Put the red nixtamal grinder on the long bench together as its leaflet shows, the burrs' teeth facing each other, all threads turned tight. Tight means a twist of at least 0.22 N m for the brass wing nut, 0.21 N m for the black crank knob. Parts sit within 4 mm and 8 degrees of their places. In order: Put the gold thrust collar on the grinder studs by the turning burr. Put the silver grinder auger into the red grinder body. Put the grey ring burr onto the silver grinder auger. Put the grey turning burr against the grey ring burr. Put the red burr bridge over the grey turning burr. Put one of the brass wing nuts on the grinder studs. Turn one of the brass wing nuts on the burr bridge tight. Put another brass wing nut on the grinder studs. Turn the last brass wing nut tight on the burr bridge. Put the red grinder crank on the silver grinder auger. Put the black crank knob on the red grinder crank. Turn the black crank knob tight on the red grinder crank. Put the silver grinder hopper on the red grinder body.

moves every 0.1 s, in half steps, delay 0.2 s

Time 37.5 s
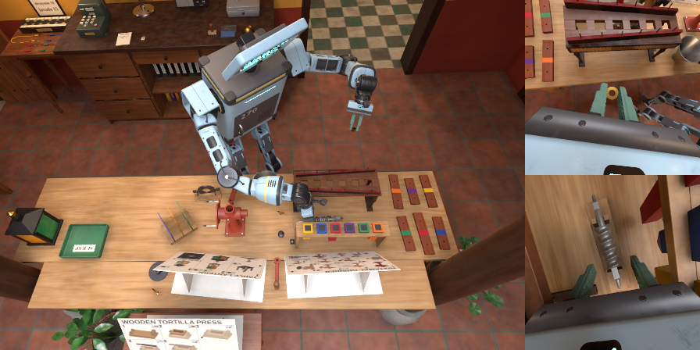C558 R547838398534594494501493400062e454784422 L597791489483582445405500530019e599778589

R504520499
R509542497
R510554498
R512552500500498500500
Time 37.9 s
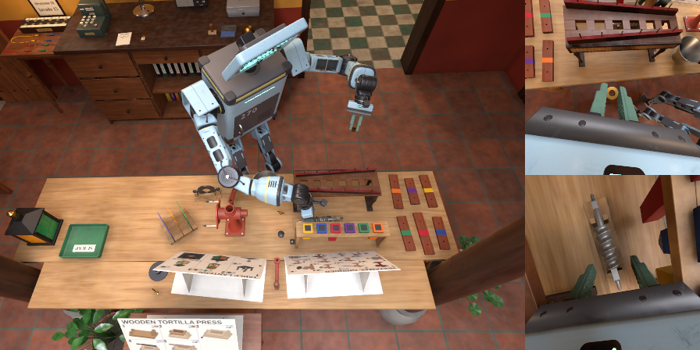C558 R547841398534594493501493400062e454784422 L596791489483582445405500530019e599778589

R508548501500496500500
R508538503500494500500
R508530503498492500500
R505526505498492500500
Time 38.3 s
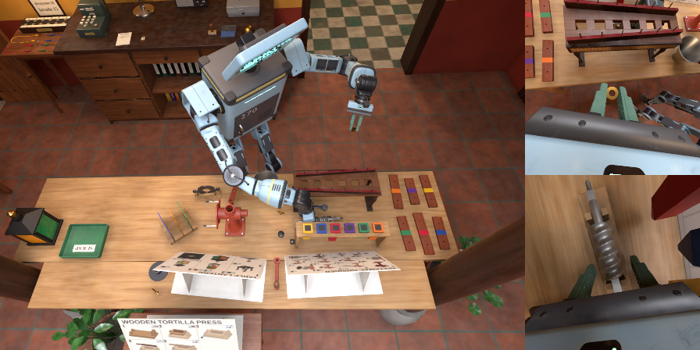C558 R549852398533594494503493400062e459788426 L597791489483582445405500530019e599778589

R502516502
R500506500500498500500
hold
R500500500500500500460
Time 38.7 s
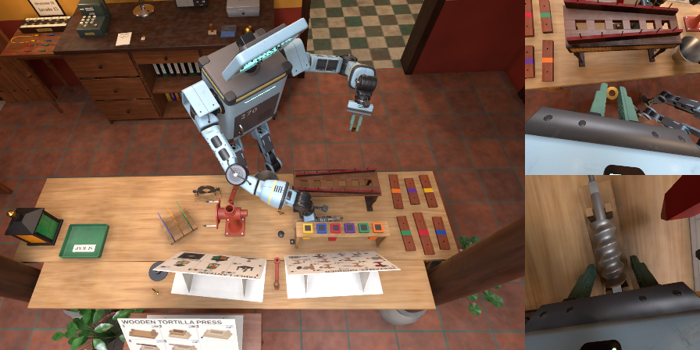C558 R550856398534594495507492401062e461789429 L597791489483582445405500530019e599778589

R500500500500500500460
R500500500500500500460
R500500500500500500460
R500500500500500500490
